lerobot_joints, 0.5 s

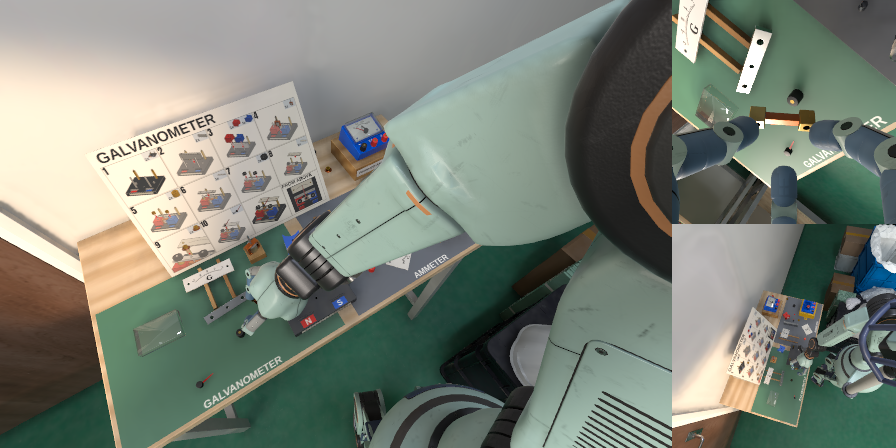R joints -42 11 140 84 18 109, 219 333 119, 1 51 -86, -86 -44 -27, 34, tips 0 -27 146, 21 15 147, -20 11 145. Torso joints 291. Base. Camera 40 205 678, 53 -3 -85, -7 -100 0
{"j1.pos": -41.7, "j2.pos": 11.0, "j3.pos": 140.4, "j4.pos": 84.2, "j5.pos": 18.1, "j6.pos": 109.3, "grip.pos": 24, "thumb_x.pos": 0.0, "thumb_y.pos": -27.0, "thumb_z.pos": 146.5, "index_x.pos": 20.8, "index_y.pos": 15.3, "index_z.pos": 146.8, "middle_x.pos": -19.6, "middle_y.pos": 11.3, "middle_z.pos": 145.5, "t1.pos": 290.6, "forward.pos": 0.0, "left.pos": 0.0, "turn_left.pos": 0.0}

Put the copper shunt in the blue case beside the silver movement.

{"j1.pos": -24.5, "j2.pos": 4.6, "j3.pos": 140.7, "j4.pos": 76.9, "j5.pos": 19.6, "j6.pos": 44.9, "grip.pos": 12, "thumb_x.pos": 0.0, "thumb_y.pos": -21.5, "thumb_z.pos": 145.0, "index_x.pos": 15.2, "index_y.pos": 8.7, "index_z.pos": 143.7, "middle_x.pos": -16.9, "middle_y.pos": 9.8, "middle_z.pos": 143.9, "t1.pos": 290.5, "forward.pos": 0.1, "left.pos": 0.0, "turn_left.pos": 0.0}
